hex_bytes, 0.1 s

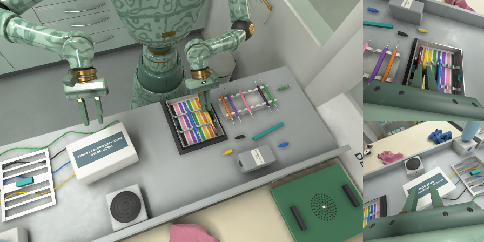R -225 682 320, 13 67 -73, -99 0 -17, 30. L 140 819 448, 23 74 -64, -94 0 -34, 8. Base. Camera 1760, 5 90 43, 100 -6 0

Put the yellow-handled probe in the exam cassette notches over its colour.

800800800800800800BAF7EE84E816800800800FED800800800
